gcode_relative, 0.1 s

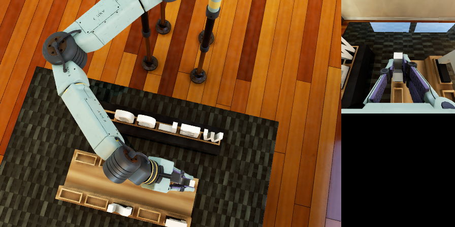R 753 201 813, -3 68 -73, 100 4 0, 17. Base. Camera 784 156 1745, -23 -6 -97, -27 96 1

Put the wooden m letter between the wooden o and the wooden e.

G91 G1 X-0.3 Y-0.6 Z4.0 A0.0 B0.0 C0.0 S0.3
